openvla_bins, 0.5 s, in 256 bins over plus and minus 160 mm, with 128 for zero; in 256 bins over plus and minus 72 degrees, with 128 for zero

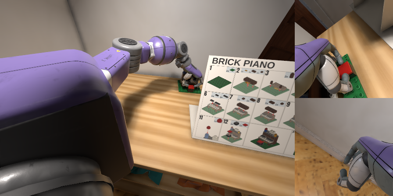R 527 273 -224, 1 76 64, 98 11 -14, 7, tips 17 31 107, 18 63 108, 6 44 74, -10 40 66. L 252 -63 638, 0 77 64, -99 -9 12, 16, tips 18 -25 107, 18 -67 108, 6 -44 63, -11 -43 56. Base. Head 60 40. Camera 391, 0 -77 -64

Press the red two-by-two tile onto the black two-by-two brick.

128 128 128 128 128 128 17 128 128 128 128 128 128 128 128 128 128 128 128 128 132 132 128 128 128 2 128 128 128 128 128 128 128 128 128 128 128 128 128 128 128 128 128
